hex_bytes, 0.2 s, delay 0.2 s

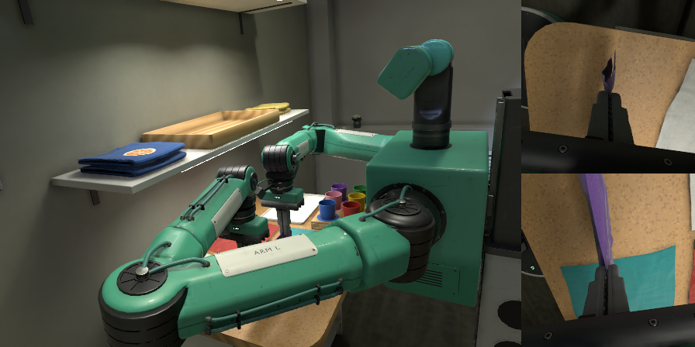R 24 445 885, 0 100 0, -86 0 50, 2. L -74 444 718, 1 100 -1, -87 1 50, 2. Base. Camera 601, -3 30 95, 100 10 0

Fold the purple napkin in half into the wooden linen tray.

800800800800800800FFF800800800800800800FFF800800800
